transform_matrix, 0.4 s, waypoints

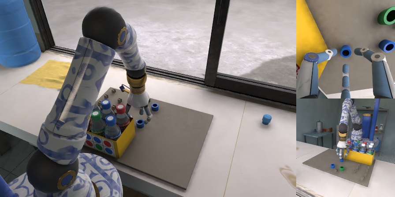R 475 138 60, 0 0 -100, 88 -48 0, 51, tips 0 -34 146, 29 17 146, -29 17 146. Base. Camera -18 -388 748, 56 54 -63, 67 -74 -3
matrix: 0.475 0.880 0.001 0.475 0.880 -0.475 0.003 0.138 0.003 0.000 -1.000 0.060; gripper: 0.051; thumb: 0.000 -0.034 0.146; index: 0.029 0.017 0.146; middle: -0.029 0.017 0.146
base: 0.000 0.000 0.000

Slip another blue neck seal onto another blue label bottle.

matrix: 0.475 0.880 0.001 0.475 0.880 -0.475 0.003 0.138 0.003 -0.001 -1.000 0.027; gripper: 0.039; thumb: 0.000 -0.027 0.146; index: 0.023 0.013 0.146; middle: -0.024 0.014 0.146
